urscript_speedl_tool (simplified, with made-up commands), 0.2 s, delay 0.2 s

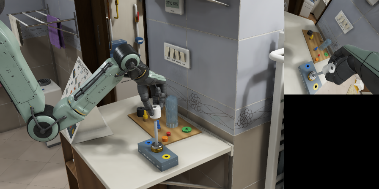R 10 536 1121, 15 99 -8, 50 -1 87, 31, tips 19 29 148, 31 80 150, 8 80 149, -14 52 67. Base. Camera 753, -3 39 92, 100 7 0

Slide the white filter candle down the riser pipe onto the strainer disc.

speedl(in_tool([-0.001, 0.001, 0.004, 0.00, 0.00, 0.00]), a=5)
rq_move(218)
set_thumb([0.000, 0.000, 0.000])
set_index([0.000, 0.000, 0.000])
set_middle([0.000, 0.000, 0.000])
set_ring([0.000, 0.000, 0.000])
set_base([0.000, 0.000, 0.00])
